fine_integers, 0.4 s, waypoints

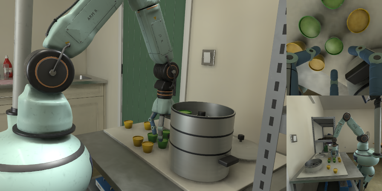R 394 -7 75, -1 0 -100, 23 -97 0, 66, tips 0 -41 146, 35 21 146, -36 20 147. Base. Camera -121 -662 394, 53 83 -19, 85 -53 3
39440,-661,7481,31197,3651,-86,6605,0,-4092,14634,3541,2081,14644,-3568,2035,14652,0,0,0

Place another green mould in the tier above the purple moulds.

39411,-635,4275,31207,3642,-6,6576,0,-4033,14634,3597,2089,14660,-3543,2015,14647,-9,11,0
